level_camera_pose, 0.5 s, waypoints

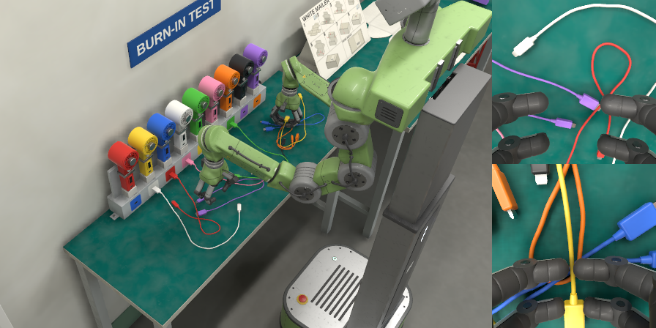R 197 1530 1650, -4 99 -13, -95 0 31, 3, tips 18 -11 129, 18 8 128, -18 14 131, -18 -15 131. L -61 1421 1196, 0 100 0, -61 0 -79, 38, tips 18 27 131, 18 -27 131, -18 -27 130, -18 27 130. Base. Camera 1531, 2 73 68, 100 -3 0
R549882663496599487405500531003t500500500i500500500m500500500r500500500 L485855549500600500439500421038t500500500i500500500m500500500r500500500 B500500500

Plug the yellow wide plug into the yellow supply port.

R547882669496599487405500531013t500495501i500509503m500502500 Lt501501500
